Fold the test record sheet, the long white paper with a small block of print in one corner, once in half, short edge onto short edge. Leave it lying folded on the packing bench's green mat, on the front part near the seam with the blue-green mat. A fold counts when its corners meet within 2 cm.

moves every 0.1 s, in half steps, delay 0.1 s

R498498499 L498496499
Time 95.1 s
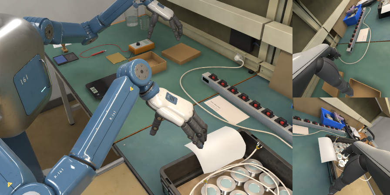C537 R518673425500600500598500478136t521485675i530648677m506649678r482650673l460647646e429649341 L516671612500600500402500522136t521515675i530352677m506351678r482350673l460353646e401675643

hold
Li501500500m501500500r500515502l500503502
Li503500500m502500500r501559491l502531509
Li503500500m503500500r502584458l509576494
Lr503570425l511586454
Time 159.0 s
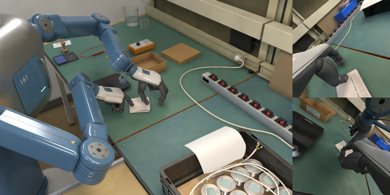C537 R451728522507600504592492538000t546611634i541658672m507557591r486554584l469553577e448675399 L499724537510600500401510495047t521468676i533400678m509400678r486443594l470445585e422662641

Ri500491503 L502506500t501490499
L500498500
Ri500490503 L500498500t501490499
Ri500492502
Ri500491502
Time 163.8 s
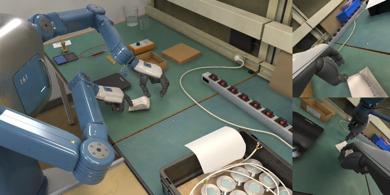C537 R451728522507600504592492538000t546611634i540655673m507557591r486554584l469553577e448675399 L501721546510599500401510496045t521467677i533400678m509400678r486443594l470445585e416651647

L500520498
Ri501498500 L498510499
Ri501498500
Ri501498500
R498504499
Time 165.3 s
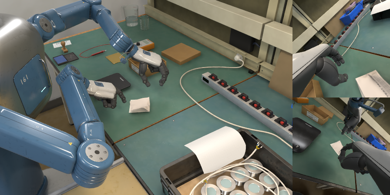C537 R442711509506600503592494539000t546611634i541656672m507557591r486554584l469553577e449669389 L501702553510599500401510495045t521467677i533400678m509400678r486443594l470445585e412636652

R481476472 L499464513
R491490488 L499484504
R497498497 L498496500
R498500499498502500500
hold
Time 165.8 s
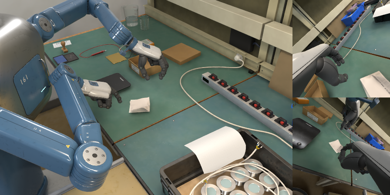C537 R440708505505600502592494538000t546611634i541656672m507557591r486554584l469553577e449668388 L501698554510599500401510495045t521467677i533400678m509400678r486443594l470445585e411632652

R496498499500500500500
R498498499
R500500500 L497498497
R511508510 L499512486
R522518523498500500500e505498513 L497528472
R536530536e507500521 L496546460
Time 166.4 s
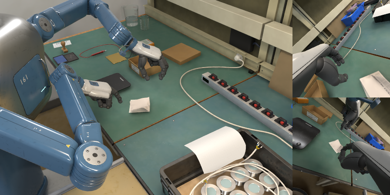C537 R441710507505600502592495538000t546611634i541656672m507557591r486554584l469553577e450668389 L501700552510599500401510495045t521467677i533400678m509400678r486443594l470445585e413637651

R546534542499500502500 L496554451501500498500e538580472
R541538541 L496556451
R533536533 L496550458
R522536521501498498500 L495544470500500498500
R512532514 L494538483
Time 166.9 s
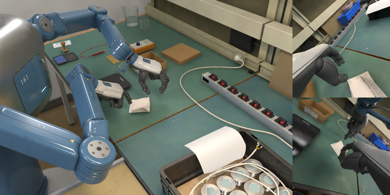C537 R452720517503600500592498538000t546611634i541656672m507557591r486554584l469553577e450671396 L500714541511599501401511496045t521467677i533400678m509400678r486443594l470445585e421655644

R504526507 L496530491
R501520504 L497520495
R498516500e497504497 L497516497
R498514499 L498514499
R500512498 L498512499
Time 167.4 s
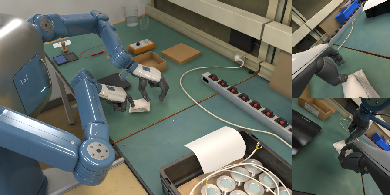C537 R453726519503600500592497539000t546611634i541656672m507557591r486554584l469553577e449673396 L500721540511599501401511495045t521467677i533400678m509400678r486443594l470445585e420659643

R498510499 L498510499
R497510497 L498510499
R498512499 L498510499
R500512498 L500508498
R500512498i501500501 L500510500
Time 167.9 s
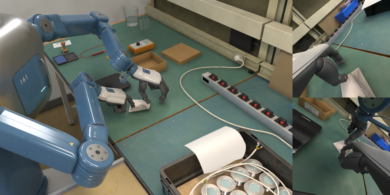C537 R453728519505600502592494539000t546611634i540656672m507557591r486554584l469553577e448674395 L500724539511599500401511495044t521466676i533400678m509400678r486443594l470445585e420660643

hold
hold
L500510500t502501501
hold
Ri502501500 L498510500t502501501
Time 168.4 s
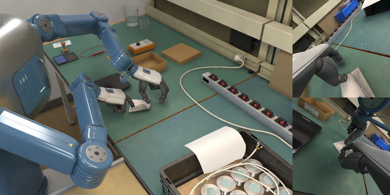C537 R453728519507600503592493539000t546611634i540655673m507557591r486554584l469553577e448675395 L500724539510599500401510496044t521466677i533400678m509400678r486443594l470445585e420660643

hold
Ri502501499
R500508500i502502499
R499506502 Lt503502500
R497504505
R498506507
R496506509 Lt503502501
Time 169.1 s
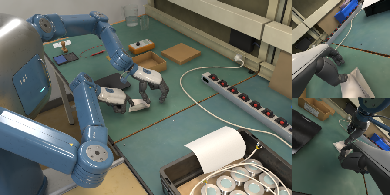C537 R453728520506600502592494538000t546611634i540656672m507557591r486554584l469553577e448675396 L500724539510599500401510496045t521466676i533400678m509400678r486443594l470445585e420660643

R496506509
R494504510
R494504510
R496506509i503499500
R496506507 Lt503502501
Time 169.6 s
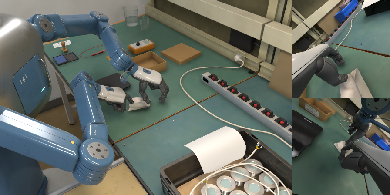C537 R453728522505600502592494538000t546611634i540658672m507557591r486554584l469553577e448675399 L500724539510599500401510496045t521466676i533400678m509400678r486443594l470445585e420660643

R495504505
R495504503497498505500
Ri503497501
hold
Ri502496501
hold
Ri502496502 Lt503503501
Ri502495502 L500502500
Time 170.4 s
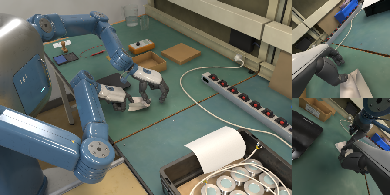C537 R453728523505600502592495538000t546611634i541658671m507557591r486554584l469553577e449676400 L500724539510599500401510496045t521466676i533400678m509400678r486443594l470445585e420660643

R496506499 L500494500
L500482500
Ri501495502 L496470499
R494504500 L487464505t499499500
L480466511t498498499
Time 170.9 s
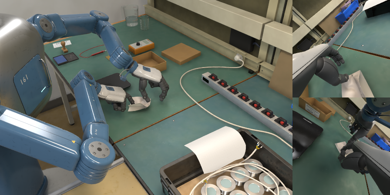C537 R453728523505600502592494538000t546611634i542657672m507557591r486554584l469553577e448676400 L499719540511599501401511495047t524469677i533400678m509400678r486443594l470445585e420657644

Ri501494502 L476474512
R496506499 L476486510t498499499
Ri501494503
Ri501494503 L494498501
hold
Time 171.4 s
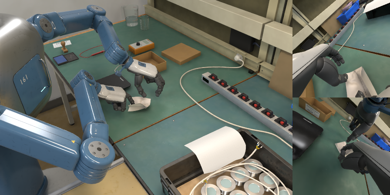C537 R453728523506600502592494538000t546611634i541657672m507557591r486554584l469553577e448676400 L495716542512599500401512495045t521467676i533400678m509400678r486443594l470445585e417652647

hold
Ri501495502
Ri501495501
R494506500i501496501 L505496488
Ri500494501 L518494467
R496504499 L523492445
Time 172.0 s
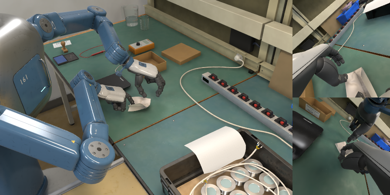C537 R453728523506600502592494538000t546611634i541657672m507557591r486554584l469553577e448676400 L497716540511599500401511495045t521467676i533400678m509400678r486443594l470445585e420656644

L514494431e556576443
L502500434e550566442
R493506498i500493503 L494506452
L493514471
L494518485
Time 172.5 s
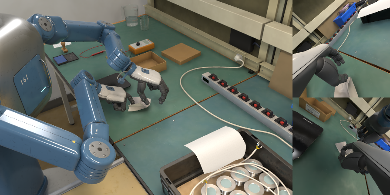C537 R453728523505600502592494538000t546611634i541657672m507557591r486554584l469553577e449676400 L499717526511599501401511495045t521467676i533400678m509400678r486443594l470445585e430671632

L496520493
L497518495
L497516495
Ri501492503 L499514494
L499514494
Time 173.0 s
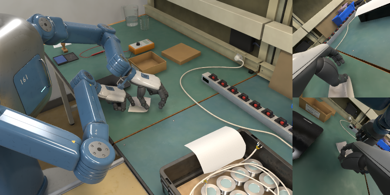C537 R453728523506600502592494538000t546611634i541657672m507557591r486554584l469553577e448676400 L499722524511599501401511495045t521467676i533400678m509400678r486443594l470445585e429675631

L499512496
L497510497
Ri500492503 L498508499
L498508499t500500501
hold
